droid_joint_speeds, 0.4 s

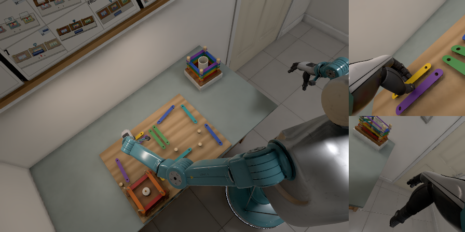R joints 13 17 -8 136 11 -104 18, 414 -228 169, 0 0 -100, 100 0 0, 96, tips 15 -12 123, 21 106 124, 4 106 125. L joints 26 49 7 43 57 -43 -25, 464 677 26, 4 2 -100, -93 -35 -4, 16, tips 15 -30 124, 22 -61 126, 4 -61 126. Torso joints 338. Base. Camera -4 452 1070, 45 -4 -89, -31 -94 -12

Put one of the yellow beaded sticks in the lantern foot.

[0.00, 0.00, 0.00, 0.00, 0.00, 0.00, 0.00, 0.00, 0.000, 0.000, 0.000, 0.000, 0.000, 0.000, 0.000, 0.000, 0.000, -0.06, 0.02, 0.02, 0.08, 0.00, -0.03, 0.06, 0.99, 0.000, -0.008, -0.002, 0.000, 0.003, -0.002, 0.000, -0.001, -0.002, 0.000, 0.000, 0.000, 0.000]
